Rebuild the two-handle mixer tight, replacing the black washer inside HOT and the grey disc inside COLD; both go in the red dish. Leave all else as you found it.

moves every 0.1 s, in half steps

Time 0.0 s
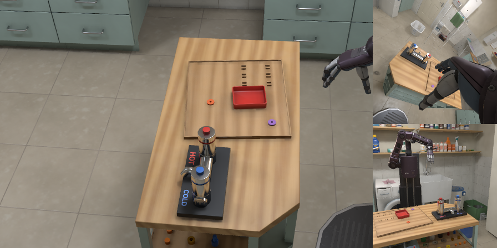C546 R579733504500600500406500534080t513490603i518589604m503590605r489590602l476588586e622671559

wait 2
Ri501500500r500491501l500498501
Rm501500500r500464495l502480506
Ri502500500m502500500r502446473l505455497
Rr502455456l506448474
Rl504465460
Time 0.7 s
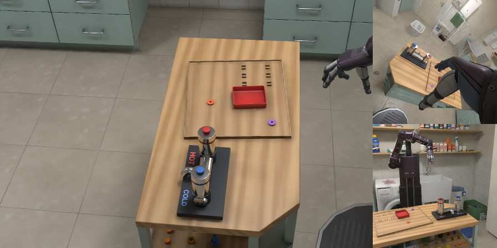C546 R579733504500600500406500534080t513490603i519589604m505590605r491537579l480545584e622671559

Rr501496480
Rl500499486
Rr500500498l501500498
R500494500r500501496l500501498
R500480500r500500498l501500499e500482500
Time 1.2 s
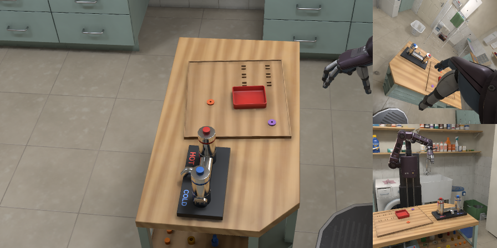C546 R579733504500600500406500534080t513489603i520589604m505590605r492533558l482532552e622671559

R500464500r500500498l500500499e500464500
R500452500r500500499l500500499e500452500
R500450500e500452500
R500456500e500454500
R500470500e500462498
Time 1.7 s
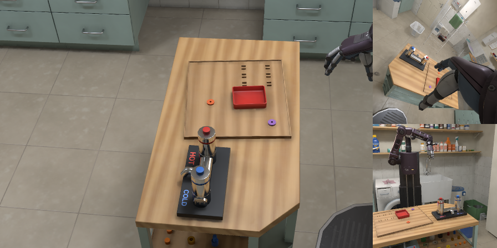C546 R579722504500600500406500534080t513489603i520589604m505590605r492534556l482533550e622661559

hold
hold
hold
hold
hold
B500500502
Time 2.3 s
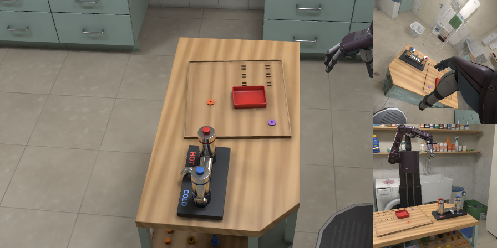C546 R579720504500600500406500534080t513489603i520589604m505590605r492534556l482533550e622658559

B502502509
B505506521
B507510534
B509513546
B512515556
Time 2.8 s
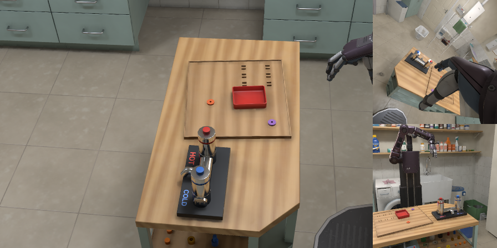C546 R579720495500600500403500525080t513489603i520589604m505590605r492534556l482533550e616658553

B514518565
R498500498 B515520573
B515521577
B515521579
B515522579
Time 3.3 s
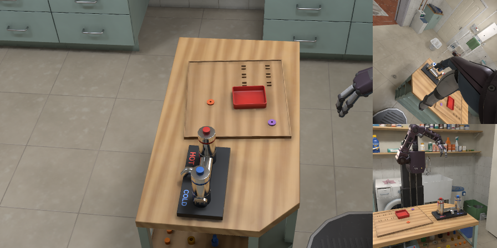C546 R581720468500600500400500499080t513489603i520589604m505590605r492534556l482533550e602658534

B515522579
B515521574
B514518567
B512516559
B510513550
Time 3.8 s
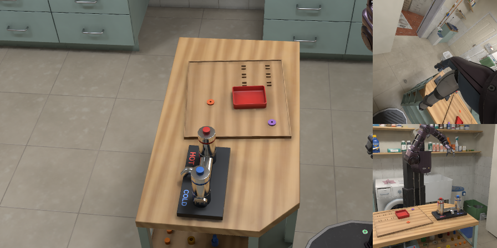C546 R590720442500600500404500473080t513489603i520589604m505590605r492534556l482533550e594658512

B508511539
B506507528
B503504514
hold
hold
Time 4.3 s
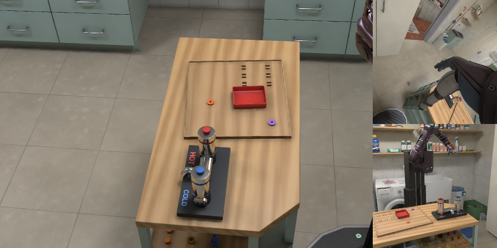C546 R595720434500600500406500465080t513489603i520589604m505590605r492534556l482533550e592658504

hold
hold
hold
hold
R504502499497502494500
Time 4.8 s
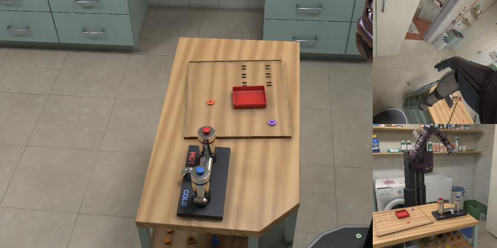C546 R595720434500600500406500465080t513489603i520589604m505590605r492534556l482533550e592658504

R510504501491506479500
R520504499485514460500
R530500498478524436500e445502525
R538492497473534417500e430506533
R544476498471548395500e409516544
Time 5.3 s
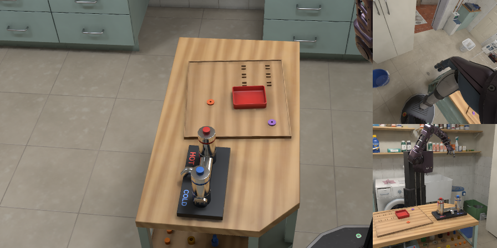C546 R603720433538591483409533477080t513489603i520589604m505590605r492534556l482533550e582659509

R540452495472562375500e388530553
R521424493478576356500e377546562
R485400490488590338500e372562571
R438386490499602321500
R378390495513608305500
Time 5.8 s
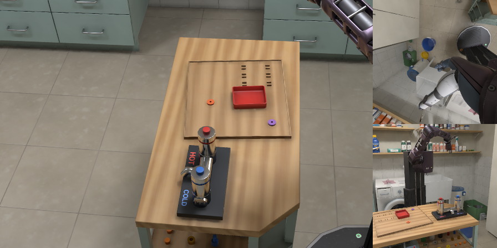C546 R607701430573513433483599502080t513489603i520589604m505590605r492534556l482533550e553671524

R321420507526606293500
R271468523535606282500
R242534545540602277500
R231600572538602277500
R232656609532604292500
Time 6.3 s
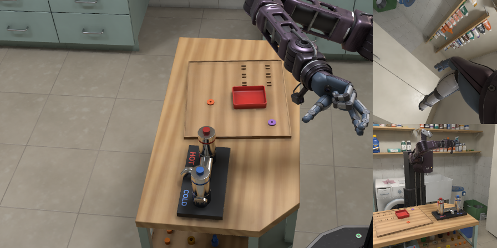C546 R546696437458504409589481458080t513489603i520589604m505590605r492534556l482533550e532703552

R243684648526610323500e510620630
R261696686525612360500e532600627
R305694712531604391500e547580619
R358686728535594409500e558562608
R416670724534578419500e560544589
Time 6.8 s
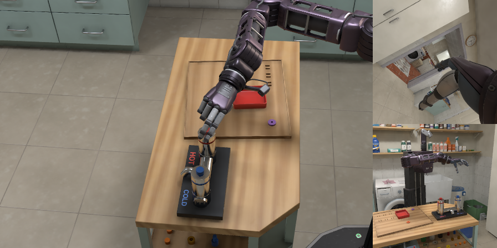C546 R495741479450578462479447418080t513489603i520589604m505590605r492534556l482533550e540727582

R463646704529566428500e560526579
R497620680524554436500e557514565
R514590645520540449500e546508549
R520560606515528462500e537506536
R517538568511518474500
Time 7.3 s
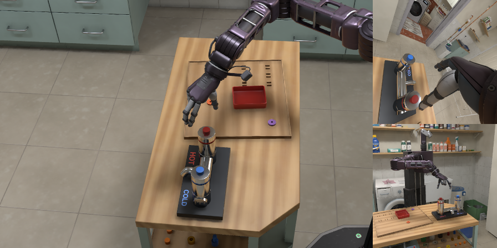C546 R492774528494600497423494436080t513489603i520589604m505590605r492534556l482533550e553731596

R510518533506510487500
R505504509
hold
hold
hold
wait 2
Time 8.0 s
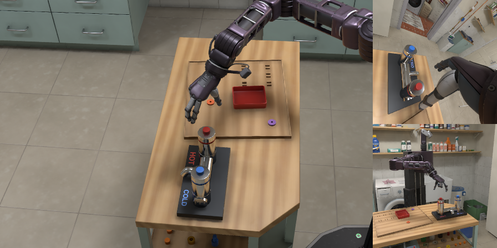C546 R493776532500600500420500440080t513489603i520589604m505590605r492534556l482533550e555731598

hold
R501498496
hold
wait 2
R501516496t500505501i500493501m500495500
R499532494
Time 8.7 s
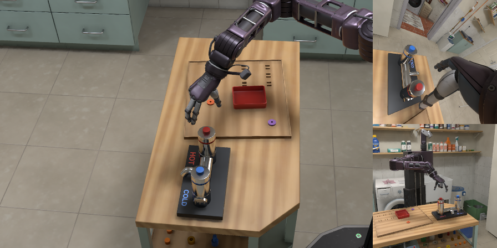C546 R493778531500600500420500439080t513492604i520585605m505587605r492534556l482533550e554731597

R499546494m500495500
R501548496t500503501i500499500m500499500
R504548498t500511502i500496501m500496501r500500499l500500499
R502546498t500503500i500499500m500497500l501500500
R502546498t500510501i500495501m500495500l500500499
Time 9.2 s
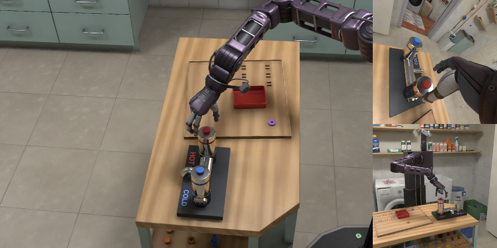C546 R493790531500600500420500439068t513500605i520580606m505582606r492534555l482533550e554735596

R502546500t501519500i500490500m500490499r500500498l500500498
R502542500t500496499i500502500m500501500r500500501l500500501
R502534498i500505499m500503500r500500501l500500501
R502520498t499486498
Rt500494499
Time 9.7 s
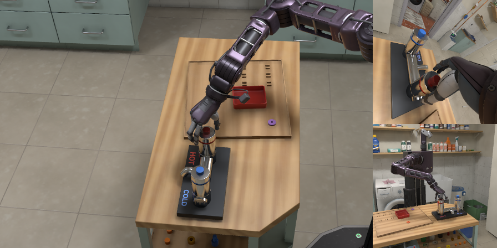C546 R493798531500600500420500439069t513499605i520581606m505581605r492534556l482533550e553738595

hold
R502498498
hold
Rt500506500i500495500m500495500
hold
Ri500495500m500495500
Rt500505500i500495500m500495500
Rt500505500i500495500m500495500
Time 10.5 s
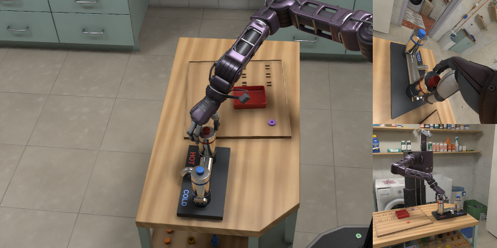C546 R493798531500600500420500439060t513503604i520576605m505576605r492534556l482533550e553738595

Rt500505500i500495500m500495500
Rt500505500i500495500m500495500
Rt500505500i500495500m500495500
Rt499500500i500495500m500495500
Rt500499500i500495500m500495500
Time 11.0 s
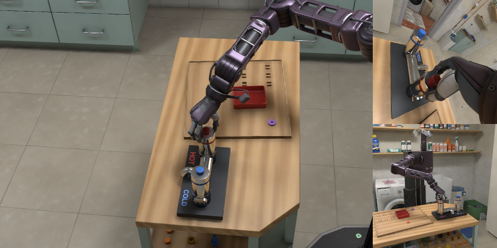C546 R493798531500600500420500439047t513508604i520569605m505568605r492534556l482533550e553738595

Ri500501500m500495500
Ri500501500m500495500
R502500498t500509500i500496500m500497499
Rt502528495i499486498m500489496r500500498l500500498
Rt503543487i498478495m500482493l501500498
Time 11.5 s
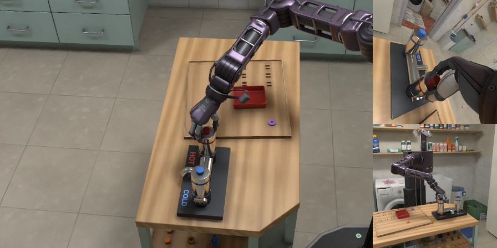C546 R493798531500600500420500439044t513508604i520566605m505565605r492534555l482533550e553738595

Rt504546484i498478494m500479492r500500497
R502494498t504546482i498475493m499477491l501501498
R502486498r500500498
R502478498t504538488i497479495m499480494r500500498l500500498
R502468498t504535489i497480495m501482494r500500498l500500498
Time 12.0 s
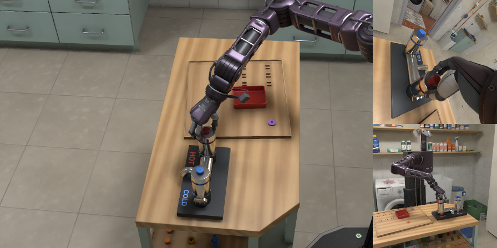C546 R493797531500600500420500439041t512511604i521565605m504564605r492534552l483533547e553738595

R504468498t505539487i497478495m501480493r500500498
Rt504533491i498481496m501483495r500500498l500500498
R502496498r500500498
Rt503538488i498479495m500481494r500501498l500501498
Rt504542485i497477494m500479492
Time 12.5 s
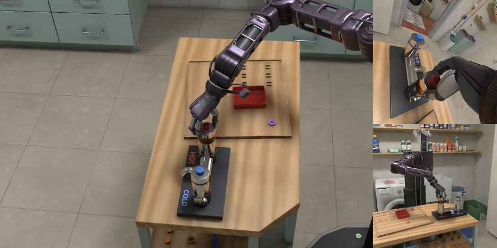C546 R493793531500600500420500439042t513510605i521565605m505564605r492534549l482533544e553736596

R502496498r500501499
R504486498500498500500t503538488i497479495m500481493r500501499l500501499
R507476495500494500500t502535490i498481495m499482494
R519480488500490500500t502532492i498482496m499484495
R533490478500488500500t502530492i498483496m500485495r499501499
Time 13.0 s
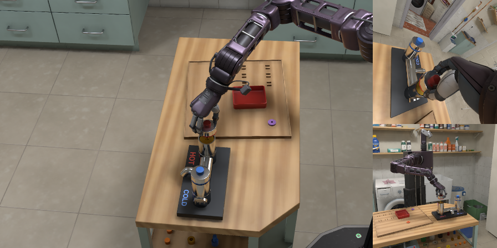C546 R494790530500600500423500437042t513510605i520565605m504564605r492535548l482535543e554735596

R552500465500482500500t502529493i498484497
R567506455500474500500t501528494m501486496
R574520448500470498500i498485497m500486496r500501500
R572536449500470498500t501527494
R565558455500472500500m500487496
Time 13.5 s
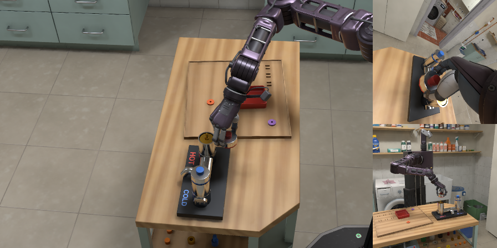C546 R509793520500600500437500422042t513510604i520565605m505564605r491536547l482535543e554737596

R556576463500478500500
R550590465500488500500e489536479
R548594468
R545588470
R537576475
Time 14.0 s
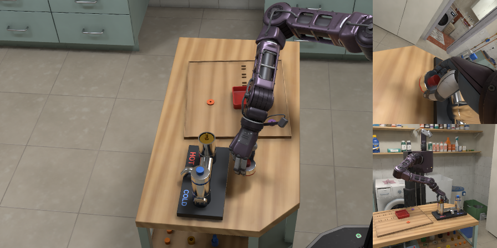C546 R522815511500600500446500416042t513510604i520565605m505564605r491536547l482535543e552747591

R526558483
R515542490t502526495i498486497
R505520495
Rt501519497i498489498m500491497
hold
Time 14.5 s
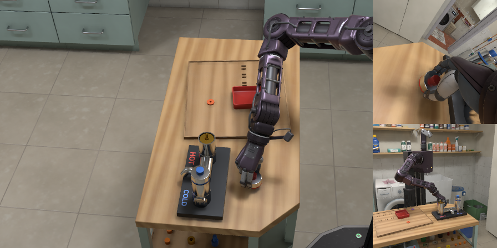C546 R525824509500600500446500416042t513509604i520565605m505564605r491536547l482535543e552754588

R502498498i498490499m500491498
hold
R502504498
R502512500
R502516500
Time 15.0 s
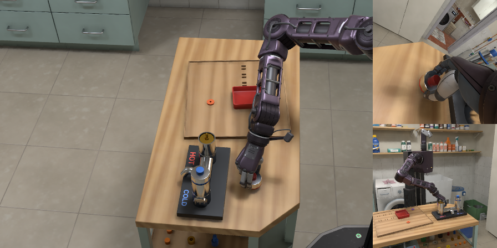C546 R525825509500600500445500416043t513509604i520566606m505564606r491536547l482535543e552754588

R502516498
R502512498t502520497i499488498m500490497
Rt502523497i499487498m500489497
Rt502525495i499486497m500487496
Rt502527495i498486497
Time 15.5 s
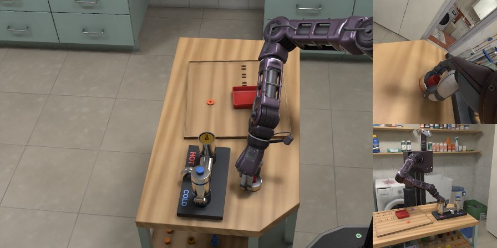C546 R525828509500600500445500416042t513509604i521565605m505564605r491536547l482535543e552756588

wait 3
Rt501514499i499493499m500494499
Rt500501500i501500500m500499500
Rt500498500i500502500m500502500
Rt500496500i500504500m500504500
Rt500491500i499511500m500513500r500500501l500500501
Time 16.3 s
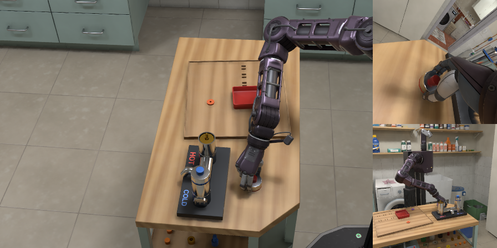C546 R525828509500600500445500416048t513506605i520567605m505566605r491536547l482535543e552756588

Rt500487499i499515499m500517499r500500503l501497503
Rt500493500i500511500m500513500r500499504l500499504
Rt500498500m500506500r500498506l500499505
Rl500500504
Rm500499500r500500502l501499503
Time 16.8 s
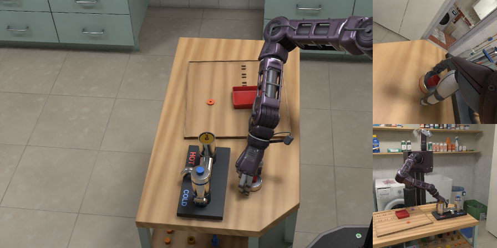C546 R525828509500600500445500416071t513497605i520581605m505581605r492534553l482533548e552756588

R502488498t500501500r500500502
R502468498
R496442502l500500501
R489422507r500499501
R476410515
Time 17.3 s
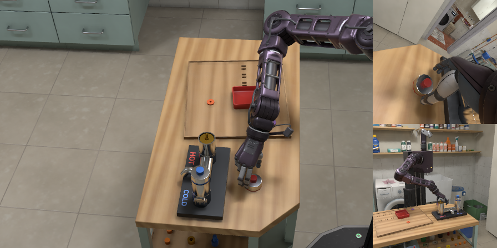C546 R524818510500600500446500416070t513498605i520581606m505580605r492534555l482533550e552750590

R461408525
R450410533500504500500
R444414537500512500500
R437424542500520500500
R427442548500528500500
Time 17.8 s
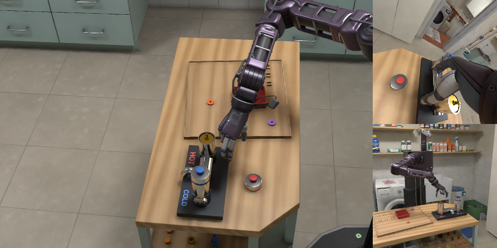C546 R514798517500600500441500419070t513498605i520581606m505580605r492534556l482533550e554738596

R422464552500534500500
R422482552502534500500
R435496545502528500500
R453500530500520500500e493494495
R472500518500512502500
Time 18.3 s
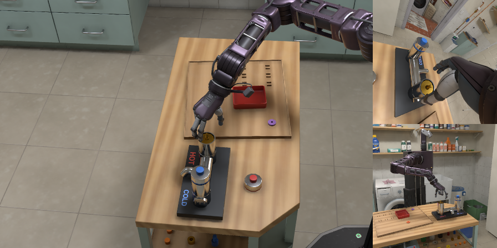C546 R495792530501600500422501437070t513498605i520581606m505580605r492534556l482533550e554736596

R487498508
hold
R502500498500500500500
hold
hold
R504512498
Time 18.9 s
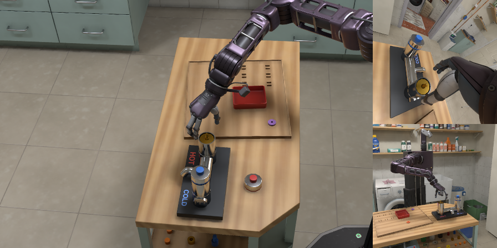C546 R493792531500600500421500439070t513498605i520581606m505580605r492534556l482533550e553736596

R504526498
R502536500
R502538500
R502538498
R502538498
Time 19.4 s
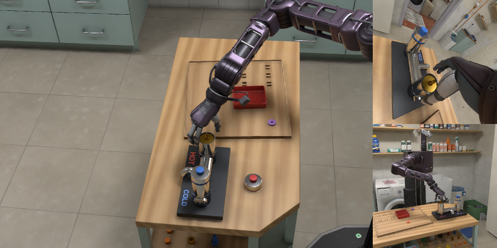C546 R493800531500600500421500439070t513498605i520581606m505580605r492534556l482533550e553739595

R502532498
R502526500
R502514498
hold
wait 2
Rt500505500i500496500m500495500
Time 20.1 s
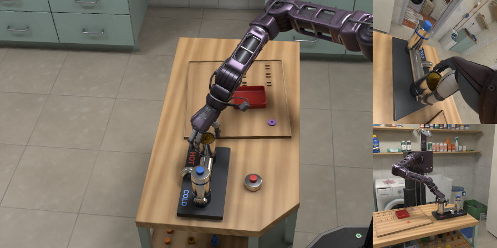C546 R493806531500600500421500439070t513498605i520581606m505580605r492534556l482533550e552741594

hold
R500498500i500496500m500495500
Rt499504500i500496500m500495500
Rt499504500i500496500m500495500
Rt500504500i500496500m500495500
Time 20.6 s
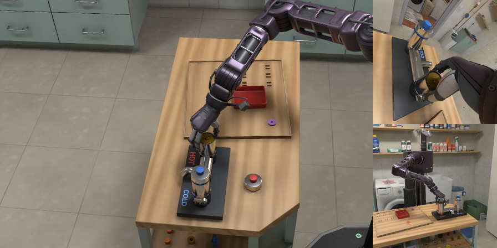C546 R493805531500600500421500439055t512505605i520574606m505572605r492534556l482533550e552741594

Rt500504500i500496500m500495500
Rt500504500i500496500m500495500
Rt500504500i500496500m500495500
Rt500504500i500495500m500495500
Rt500499500i500495500m500500499
Ri500495500m500501500
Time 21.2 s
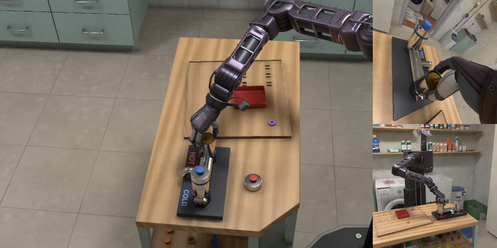C546 R493805531500600500421500439047t513508605i520568606m505567606r492534556l482533550e552741594

Rt500505500i500499500m500497500
Rt501515499i499496499m500493499r500500498l500500498
Rt502524496i499492498m500489497l501500498
Rt502524496i499489499m500489497r500500497
R502490500t501524495i499488498m500487496l501501498
